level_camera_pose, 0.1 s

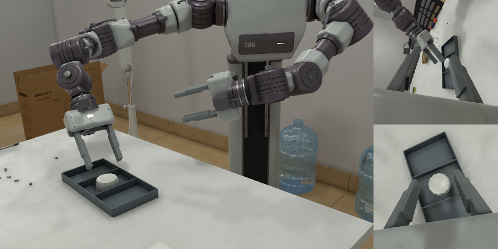R -212 418 910, 35 74 -57, -85 0 -53, 64. L -29 316 993, -94 25 22, 26 96 2, 54. Camera 488, -2 34 94, 100 4 0
R447605477535574443415500447064 L493579498406525522526596502054

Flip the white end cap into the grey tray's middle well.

R445595481535574443415500447064
